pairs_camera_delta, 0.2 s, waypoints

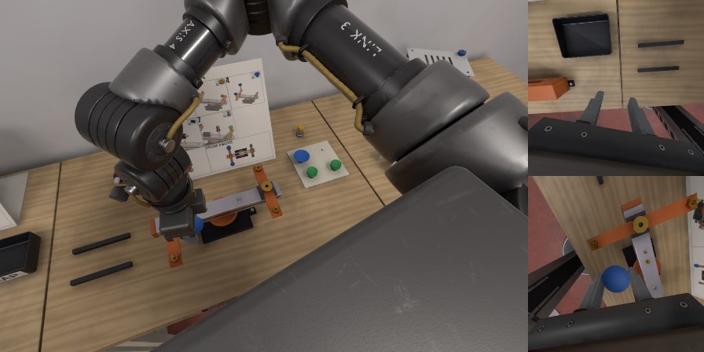R -149 103 519, 0 56 83, -20 -82 54, 42. L -535 182 434, 0 56 83, 100 -3 3, 43. Base. Head -30 56. Camera 1519, 0 -56 -83

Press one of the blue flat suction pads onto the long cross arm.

R: position x=-45 y=+34 z=-28 rotation rx=+0.0 ry=-1.1 rz=-1.4 grip=-1 | L: position x=+0 y=+0 z=+0 rotation rx=-0.1 ry=+0.2 rz=+0.1 | base forward=-1 left=+0 turn_left=+0.0 | head pan=+1.0 tilt=-0.2
